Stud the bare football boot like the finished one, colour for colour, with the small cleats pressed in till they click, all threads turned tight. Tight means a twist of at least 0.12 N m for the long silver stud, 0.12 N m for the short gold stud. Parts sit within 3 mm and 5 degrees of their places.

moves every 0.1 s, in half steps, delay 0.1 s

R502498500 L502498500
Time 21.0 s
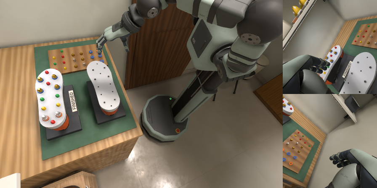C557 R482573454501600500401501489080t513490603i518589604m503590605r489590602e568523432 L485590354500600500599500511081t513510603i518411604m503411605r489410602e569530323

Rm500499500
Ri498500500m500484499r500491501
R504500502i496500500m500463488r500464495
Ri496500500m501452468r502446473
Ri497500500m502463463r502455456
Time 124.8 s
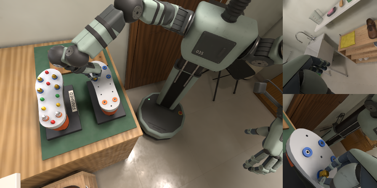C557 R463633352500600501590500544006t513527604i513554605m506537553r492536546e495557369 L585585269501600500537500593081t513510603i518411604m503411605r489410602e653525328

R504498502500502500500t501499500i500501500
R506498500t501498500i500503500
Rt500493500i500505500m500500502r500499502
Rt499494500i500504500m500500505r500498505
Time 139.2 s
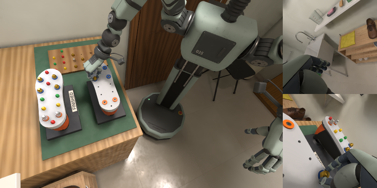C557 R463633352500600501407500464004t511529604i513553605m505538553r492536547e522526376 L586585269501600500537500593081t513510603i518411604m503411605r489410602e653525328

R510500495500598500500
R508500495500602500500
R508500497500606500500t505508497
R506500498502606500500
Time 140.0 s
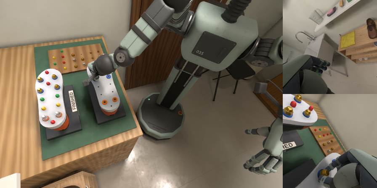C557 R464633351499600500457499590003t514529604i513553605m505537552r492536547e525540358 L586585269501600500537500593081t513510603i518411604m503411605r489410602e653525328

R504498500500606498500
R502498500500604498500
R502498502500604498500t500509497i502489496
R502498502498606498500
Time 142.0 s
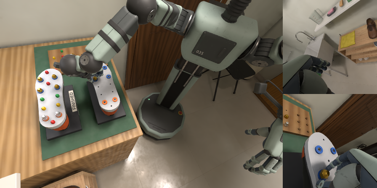C557 R463634351500600500518500598015t513520605i512559605m505537559r492534555e510549360 L586585269501600500537500593081t513510603i518411604m503411605r489410602e653525328

R502498504500398502500m500500502
R502498504500398500500m500500502e573462488
R502498502500398500500
R502498502500398502500m500500502
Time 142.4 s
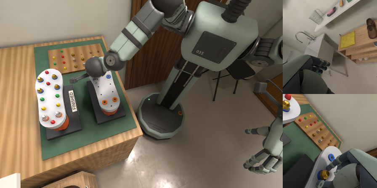C557 R463634352500600500452500588015t513520605i512559605m505536560r492534555e526540358 L586585269501600500537500593081t513510603i518411604m503411605r489410602e653525328

R500498502500398502500m500500502
R500498502500398500500
R500498502500396500500
R500500502498396500500
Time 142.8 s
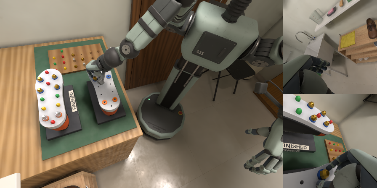C557 R464633352500600501404500527015t513520605i512559605m506536562r492534555e533532362 L586585269501600500537500593081t513510603i518411604m503411605r489410602e653525328

R498500502498398500500
R498498502498400500500
R498500502500400500500e444490545
R500500502500398502500e445512519
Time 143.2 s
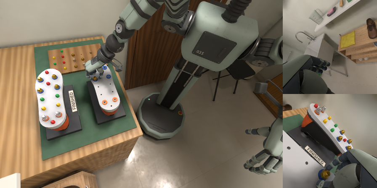C557 R464633352501600501412501453015t513520605i512559605m506536562r492534555e523527373 L586585269501600500537500593081t513510603i518411604m503411605r489410602e653525328

R500498500498396502500e428518530
R500496500498396500500
R500498502500394500500t499504500i500497500
R500498504500394500500t499506500i500495500
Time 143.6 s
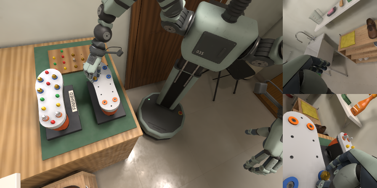C557 R463633352500600501471501404014t513521605i512559605m506536562r492534555e507531383 L586585269501600500537500593081t513510603i518411604m503411605r489410602e653525328

R500500504500420500500
R502500502500462500500t500505500i500495500
R506498500500490500500t500505500
R506496501t500505500i500501500
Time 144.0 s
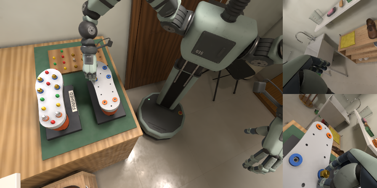C557 R463634352500600501508501400006t512527605i513554606m506536562r492534555e500535386 L585585269501600500537500593081t513510603i518411604m503411605r489410602e653525328

Rt501502499i501497499
Rt502506498i501493498m500500499r500500499
R502498500500522500500t502508497i502490498m500500497r500500498
R502498500500560500500t501509497i501489497
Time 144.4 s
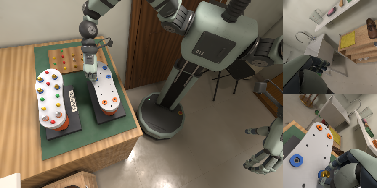C557 R463633352500600501501501400004t513528604i513553605m506537561r492534554e501534386 L585585269501600500537500593081t513510603i518411604m503411605r489410602e653525328

R504498502500586502500t501511497m500500497r500500498
R504498502500594502500t501512496i501489496m500500497r500500498e570476448
R504498502500596500500r500500498
R502500502500596500500m500500497r500500498
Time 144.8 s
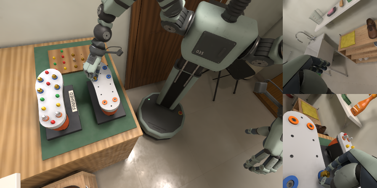C557 R463633352500600501437500422003t512529604i513553605m506537558r492534552e516529376 L586585269501600500537500593081t513510603i518411604m503411605r489410602e653525328

R502498502500596500500
R502498502500594500500t502511497i502489497m500500497r500500498
R502498502500596500500
R502498504500596500500e553526457
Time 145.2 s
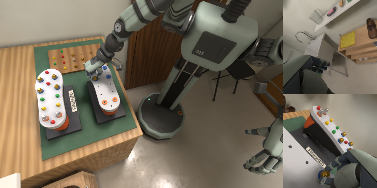C557 R464633351500600501400500491003t512529604i513553605m506537554r492534550e535532361 L586585269501600500537500593081t513510603i518411604m503411605r489410602e653525328

R500498504500596500500m500501498r500501498
R500498504500598500500
R500498502500598500500t500505498i500494498m500500499r500500499
R502498502500596500500t500501500i500501500m500499501r500499501
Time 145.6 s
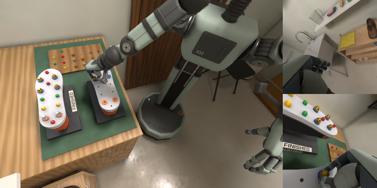C557 R463633351500600501415500553004t512529604i513553605m506538553r492535548e538538356 L586585269501600500537500593081t513510603i518411604m503411605r489410602e653525328

R502498504500574500500t500500499
R502498504500534500500t501500500i500501500
Rt501500500i500501500
Rt501499500i500501500
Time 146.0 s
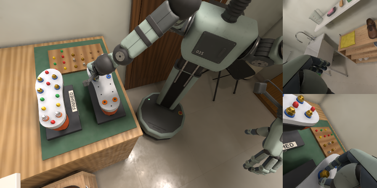C557 R463633351500600501437499578006t511527605i513555606m506537554r492534549e533540355 L586585269501600500537500593081t513510603i518411604m503411605r489410602e653525328

Rt501495500i500505500m500500501r500500501
Rt501493500i500506500m500500504r500500503
R500500502i499504500m500500505r500500504
R498500502t500497500i499500500m500500505r500500504
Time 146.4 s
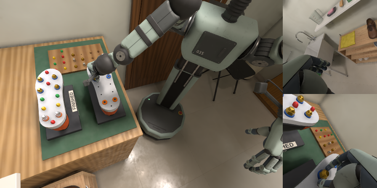C557 R463633351500600501437499578014t513521605i513560606m506536557r492533552e533540355 L586585269501600500537500593081t513510603i518411604m503411605r489410602e653525328

Rm500500505r500500503
R500500502r500500502
Rr500500502
hold
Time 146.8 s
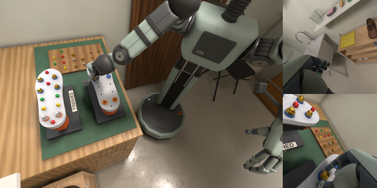C557 R463633351500600501437499578015t512520605i512559606m506536562r492533555e533540355 L586585269501600500537500593081t513510603i518411604m503411605r489410602e653525328

R502498502500494500500
R502498502500464500500
R502498504500430500500i500499500
R504496504500414500500
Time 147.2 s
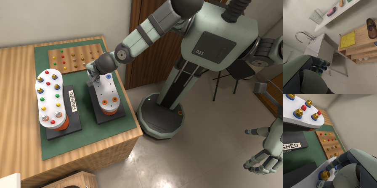C557 R463634351500600501418500557014t512520605i512559606m506536562r492533556e537538356 L586585269501600500537500593081t513510603i518411604m503411605r489410602e653525328

R502496504498412500500
R500498502498412500500
R498500502500412500500t500502500i500497500
R498500500500412500500t500505500i500494500
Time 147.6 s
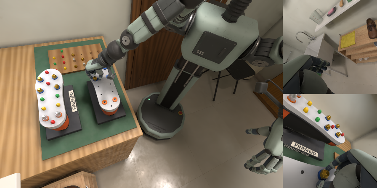C557 R464633352500600501400500494014t512521605i513558606m506536562r492533556e535532361 L586585269500600500537500593081t513510603i518411604m503411605r489410602e653525328

R500500502498418500500t500505500i500493500
R500498502498450502500t500505500i501493500
R500498502500482502500t500505500i500498500
Rt500505500
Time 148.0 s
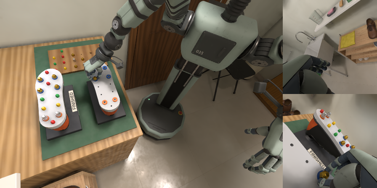C557 R463633352499600500410499456006t513525605i513552606m506536562r492533556e527529368 L585585269501600500537500593081t513510603i518411604m503411605r489410602e653525328

Rt500506498i501490497
R502498502t502517493i504478491m500500498r500500498
R500498502500508500500t504527487i507468484m500500497
R502500502500542498500t504529486i507468482r500500497
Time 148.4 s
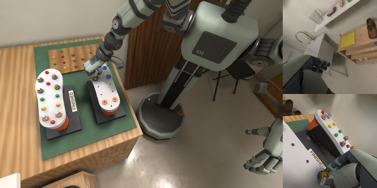C557 R463633352499600501409500458003t512527604i513550605m506536560r492533554e527529368 L586585269501600500537500593081t513510603i518411604m503411605r489410602e653525327

R504498502500574500500t504530486m500500497
R506498501500574502500t505530485i506470483m500500497r500500498
R504498504500558502500r500500498
R504498504500548500500t508529485m500500497r500500498
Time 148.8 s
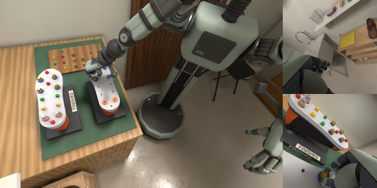C557 R463633351499600500400499506002t508528604i514550605m506537557r492533552e537533360 L586585268501600500537499593081t513510603i518411604m503411605r489410602e653525328

R504498506500544498500
R504498506500534500500t511529486m500500497r500500498
R504498504500520500500
R504498504500514498500
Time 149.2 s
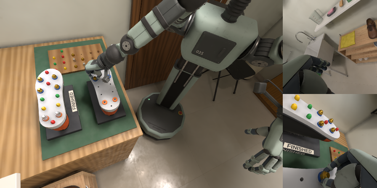C557 R463633351499600500405499531002t507528603i515549605m506537554r492533550e538535358 L586585269501600500537500593081t513510603i518411604m503411605r489410602e653525328

R504498504500512498500t512529486i505470483m500501499r500501498
R504498504502512500500
R504498504502512500500t513529485
R504498504500510498500
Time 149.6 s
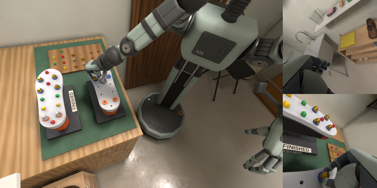C557 R463633351499600501409499541003t508528604i514549605m506537553r492534548e538536357 L586585269501600500537500593081t513510603i518411604m503411605r489410602e653525328

R504498504500510498500t513530485r500501499
R504498504500512500500
R504498504500512500500
R504498504500512498500
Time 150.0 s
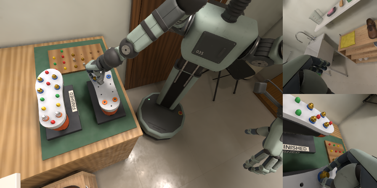C557 R463633351499600500413499549003t509528604i514549605m506537553r492535547e537537357 L586585269501600500537500593081t513510603i518411604m503411605r489410602e653525328

R504498502500512498500
R504498502500512500500
R504498504500512500500t514530485r500501500
R504498502500512498500
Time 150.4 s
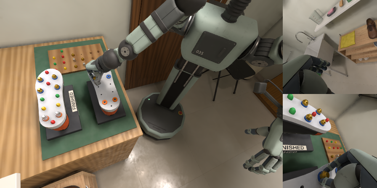C557 R463633352499600500417499556003t509528604i514549605m506537553r492536547e537537356 L586585269501600500537500593081t513510603i518411604m503411605r489410602e653525328

R504498502500512498500
R504498502500512498500
R504498502500512498500
R504498502500512500500
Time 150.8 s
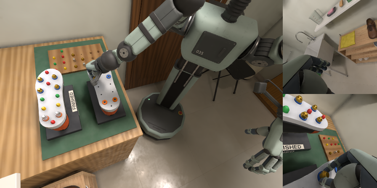C557 R463633352499600501423499564003t510528604i514549605m506537553r492536547e535538356 L586585269501600500537500593081t513510603i518411604m503411605r489410602e653525328

R504498502500512500500
R504498502500512498500t514531484i506471484
R504498502500510498500
R504498502500506500500
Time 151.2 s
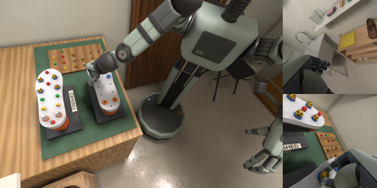C557 R463633352499600501428499570003t510528604i513550605m506537553r492536547e534538356 L585585269501600500537500593081t513510603i518411604m503411605r489410602e653525328

hold
hold
R506498501500506498500
R506498501500510498500
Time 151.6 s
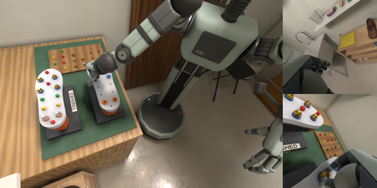C557 R463633352499600501430499571003t511528604i513550605m506537553r492536547e534539356 L586585269501600500537500593081t513510603i518411604m503411605r489410602e653525328

R504498502500510498500
R506498501498510500500
R506498501498510500500t515531483i507472485
R504498502500510498500
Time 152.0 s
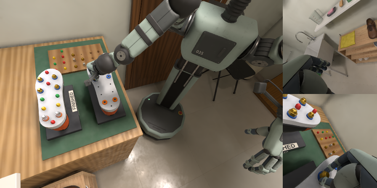C557 R463633352499600500435499576003t511528604i513550605m506537553r492536547e533539356 L586585269501600500537500593081t513510603i518411604m503411605r489410602e653525328

R504498502500512498500
R504498502500512500500
R504498502500510500500
R504498502500510498500
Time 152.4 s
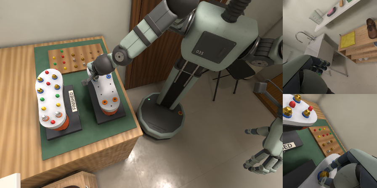C557 R463633352499600501442499581004t512527604i513550605m506537553r492536547e532540356 L586585269501600500537500593081t513510603i518411604m503411605r489410602e653525328

R504498500500512498500
R504498502500512500500
R504498502500510500500
R504498500500510498500
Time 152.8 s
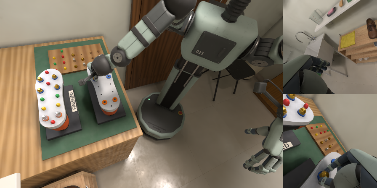C557 R463633352499600501448499586004t512527604i513550605m506537553r492536547e530540355 L586585269501600500537500593081t513510603i518411604m503411605r489410602e653525328

hold
hold
R506498501498506500500
R506498501498510500500
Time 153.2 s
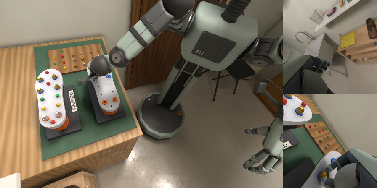C557 R463633352499600501451499587004t512527604i513550605m506537553r492536547e529541356 L586585269501600500537500593081t513510603i518411604m503411605r489410602e653525328

R506498501500510500500
R506498501500510498500
R506498501500512498500
R506498501500512500500
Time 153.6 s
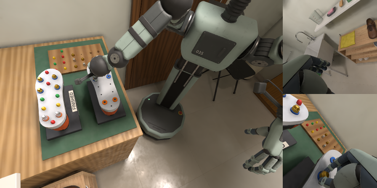C557 R463633352499600501458499591004t512527604i513550605m506537553r492536547e528541356 L585585269501600500537500593081t513510603i518411604m503411605r489410602e653525328

R506498501500510500500
R506498501500510498500
R506498501500510498500
R506498500500510498500
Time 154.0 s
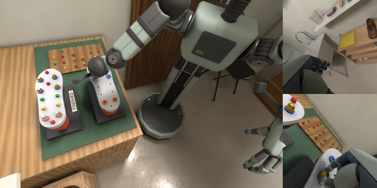C557 R463633352499600501464499593004t512527604i513550605m506537553r492536547e527542356 L585585269501600500537500593081t513510603i518411604m503411605r489410602e653525328

hold
R506498501498504500500
hold
hold
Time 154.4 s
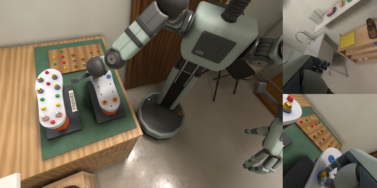C557 R463633352499600500466499594004t512527604i513550605m506537553r492536547e526542356 L585585269501600500537500593081t513510603i518411604m503411605r489410602e653525328

R506498500500504498500
R506498500500506498500
R506498500500508498500
R506498501500510500500
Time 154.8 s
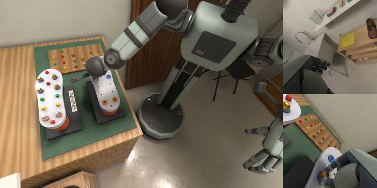C557 R463633352499600501469499595004t512527604i513550605m506537553r492536547e525542356 L585585269501600500537500593081t513510603i518411604m503411605r489410602e653525328

R506498500500508500500
R506498500500508498500
R506498501500508498500
R506498501498508500500
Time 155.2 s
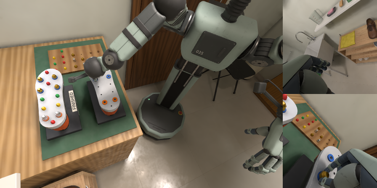C557 R463633352499600501475499597004t511527604i513550605m506537553r492536547e524543356 L585585269501600500537500593081t513510603i518411604m503411605r489410602e653525328

hold
R506498500500504498500
hold
hold
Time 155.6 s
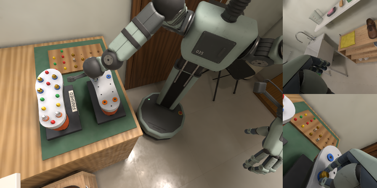C557 R463633352499600501477499597004t511527604i513550605m506537553r492536547e524543356 L585585269501600500537500593081t513510603i518411604m503411605r489410602e653525328

R506498500500480500500t513525489i504478490
R504498500500458500500t505509498i501492498e535492491
R504498500498450498500t500499500i500501500
R502498500498454498500
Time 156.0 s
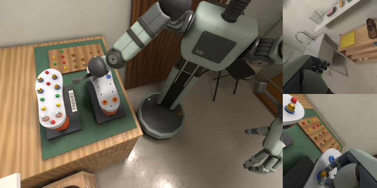C557 R463633352499600501453499588005t512527604i513551606m506537553r492536547e529541355 L586585269501600500537500593081t513510603i518411604m503411605r489410602e653525328

R502498502500472500500t499499499i500500499
R502498502t499499500
R502498502500498500500t499497500i499501499
R502498502500494500500t500494500i499505499m500500502r500499502
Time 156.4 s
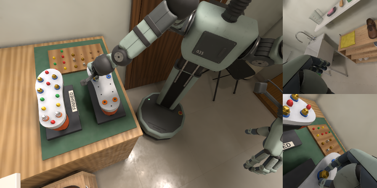C557 R463633352500600501443499582008t511525604i513553605m506537553r492536547e532540355 L586585269501600500537500593081t513510603i518411604m503411605r489410602e653525328

R502496502500472500500i499507499m500498504r500499504
R502494502500448500500t501496500i500505500m500499506r500499504
R502494502500438500500t501499501r500499505
R502492502500442500500i500500501m499501505r500499504
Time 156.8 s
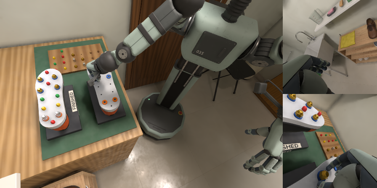C557 R464632351500600501416499554015t512520604i513559605m506536559r492535552e537537356 L586585269501600500537500593081t513510603i518411604m503411605r489410602e653525328

R500486504498464500500r500499504
R500480504i500499500
R502484502t501500500m500500502
R502494502m500500501
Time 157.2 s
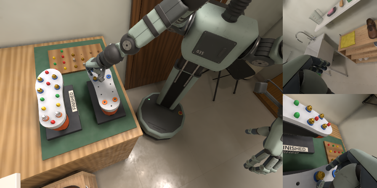C557 R464629352500600500411500545015t512520605i513559605m505537562r492534555e539534358 L586585269501600500537500593081t513510603i518411604m503411605r489410602e653525327

R502498502500500500500
hold
hold
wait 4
R500484506500496500500
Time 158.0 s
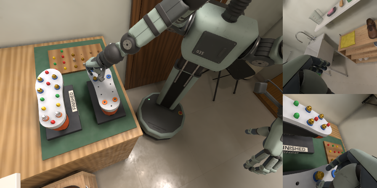C557 R464629352500600500411500545015t513520605i513559605m505537562r492534555e539534358 L586585269501600500537500593081t513510603i518411604m503411605r489410602e653525327

R497472512500492500500e511490509
R487476531500484500500
R476484550500476500500
R467492565500470500500
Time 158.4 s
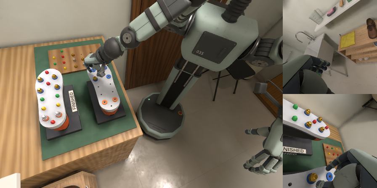C557 R462625356500600500407500537015t513520605i513559605m505537562r492534555e539530362 L586585269501600500537500593081t513510603i518411604m503411605r489410602e653525328

R462498573500466500500
R460500574500464500500
R460498574500464500500
R462500573500464500500
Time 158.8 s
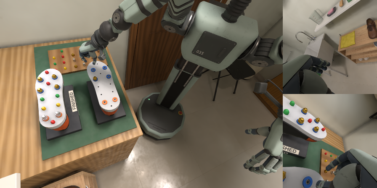C557 R453624371500600501401500511015t513520605i513559605m505537562r492534555e527525373 L586585269501600500537500593081t513510603i518411604m503411605r489410602e653525328

R464502573500464500500
R466512573500462500500
R468526569500462500500
R469542561500464502500
